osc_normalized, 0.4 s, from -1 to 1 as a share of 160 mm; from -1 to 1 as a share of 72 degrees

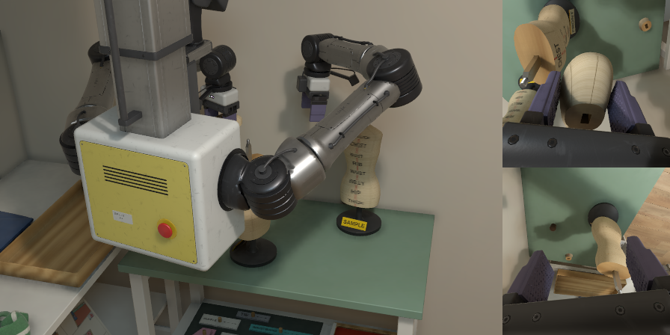R 540 -119 409, -6 8 -99, -81 -59 0, 86. L 392 83 396, 1 3 -100, 30 95 3, 56. Base. Camera -1025 -772 1126, 78 42 -46, 46 -89 -4

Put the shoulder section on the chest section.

[0.000, 0.000, 0.000, 0.000, 0.000, 0.000, -0.82, -0.079, -0.453, 0.025, -0.002, 0.003, 0.137, -0.13, 0.000, 0.000, 0.000]
